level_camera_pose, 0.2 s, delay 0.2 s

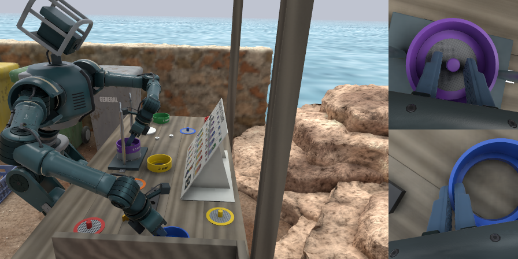R -84 584 672, 37 86 34, 68 0 -74, 6. L -279 535 1179, -51 86 2, 4 0 100, 28. Base. Camera 613, 1 37 93, 100 -2 0
R479646418537586534568500426006 L430634545449586502504500600028 B500500500

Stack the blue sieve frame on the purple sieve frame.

R475629422530586540580499441000 L436623549450586492485500599029
